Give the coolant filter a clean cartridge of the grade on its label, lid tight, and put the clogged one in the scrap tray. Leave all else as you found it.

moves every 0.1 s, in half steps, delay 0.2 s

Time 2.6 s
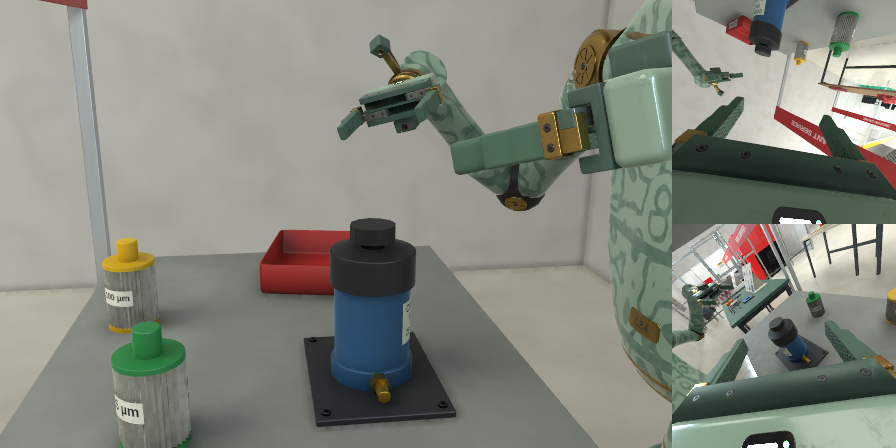C516 R515526472466522409412526539108e583563541 L532516361440529575422500438106e619544298

R440516488527504500500e440454509 L474510539453520518500e410480506
R441516490527504500500 L474508541455522517500e398510522
R434520488529504500495 L472510548451528519500e387502533
R418524484535504498500 L470512555440538522500e376476541
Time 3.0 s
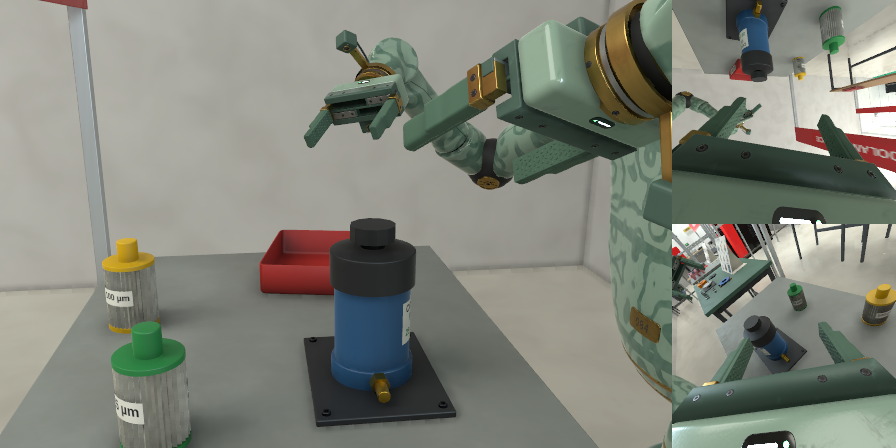C516 R500530468464541416412516545092e570553544 L525520372446549568416465458101e604530293

R407526481537504499495 L470516561433548522496
R405526482535504500500 L472516562431554520500
R423520485527502498500 L480514560434558517500
R447512489518502499500 L488514558437562514500
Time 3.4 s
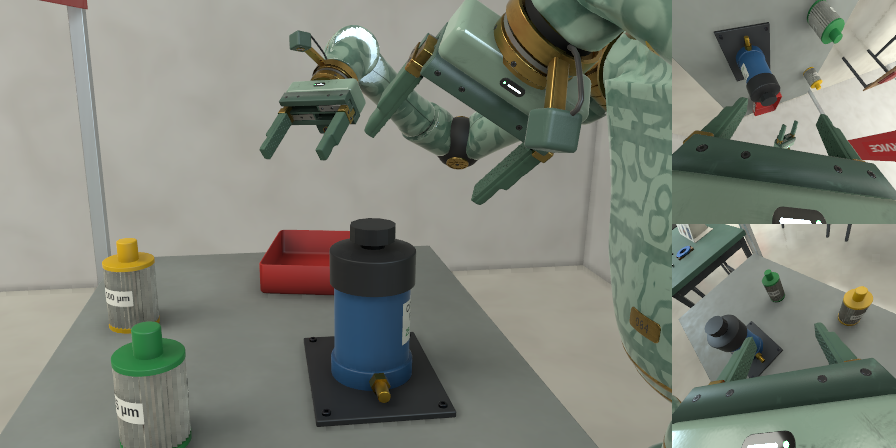C516 R485535465463558427413507549082e554543540 L519523382454567558416446496097e579526301

R469504493 L492516559440566509496
R486500496504500501500 L494518558443568504500
R498500501502500501497 L497520559446570501500
L499522561451574498500
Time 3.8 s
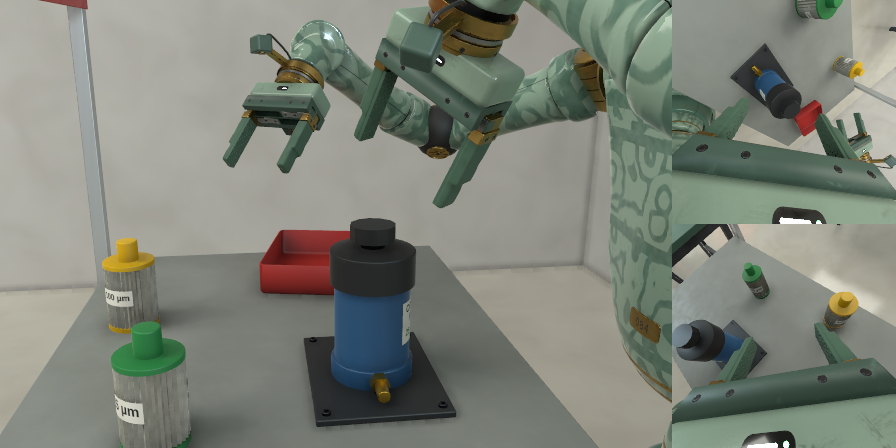C516 R472538462463568437414501551082e544537534 L515527396471588537437453562093e559511314

L500524563454576493497e450446600
L496528566459574489500
L494528564467566487500
L492526557475554486500
